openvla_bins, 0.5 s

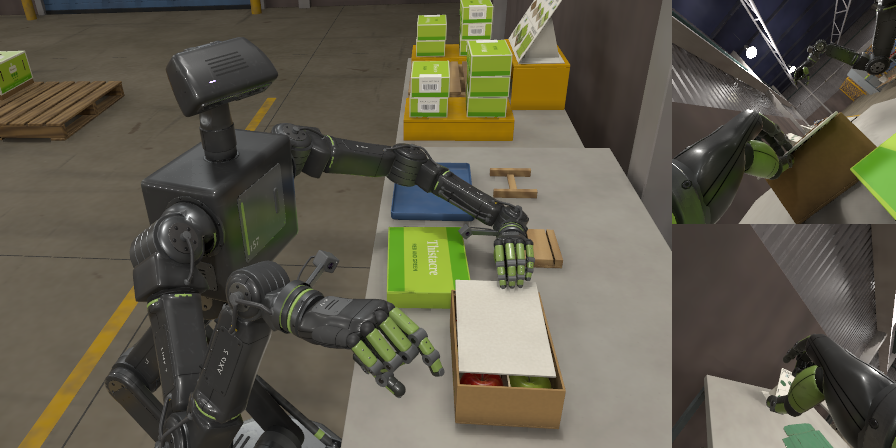R 88 173 702, 65 75 -7, 48 -49 -72, 38, tips 15 10 125, 15 83 125, 6 44 75, -10 40 66, -21 39 59. L 343 121 1245, -9 88 -47, 26 47 84, 2, tips 15 -37 124, 21 -55 124, 4 -54 122, -12 -50 120, -27 -54 110. Base. Camera 1693, -5 -86 -50

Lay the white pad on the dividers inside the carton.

128 128 128 128 128 128 100 128 128 128 128 128 128 128 128 128 128 128 128 128 128 128 128 129 129 128 128 128 26 129 144 133 129 117 131 127 121 129 128 124 128 128 124 128 128 128 128
